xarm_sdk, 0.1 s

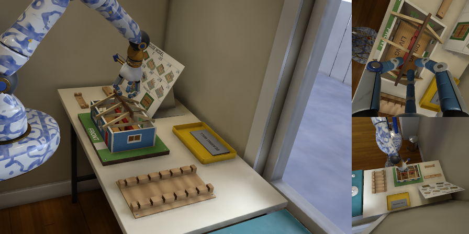R 524 178 196, -1 31 -95, 100 -5 -3, 26, tips 0 -25 146, 16 10 146, -16 10 145. Base. Camera 43 -1010 764, 47 76 -46, 88 -46 13
arm.set_servo_cartesian([524.1, 177.6, 196.3, -178.1, -18.3, 86.3])
arm.set_gripper_position(155)
arm.move_thumb(0.0, -25.1, 146.1)
arm.move_index(16.1, 10.4, 145.9)
arm.move_middle(-15.8, 10.1, 145.3)
base.move(0.0, 0.0, 0.0)

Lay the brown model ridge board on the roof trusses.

arm.set_servo_cartesian([518.0, 171.5, 223.3, -179.5, -22.3, 78.8])
arm.set_gripper_position(363)
arm.move_thumb(0.0, -42.1, 146.1)
arm.move_index(34.1, 20.4, 145.9)
arm.move_middle(-33.8, 20.1, 146.3)
base.move(0.0, -0.2, 0.0)
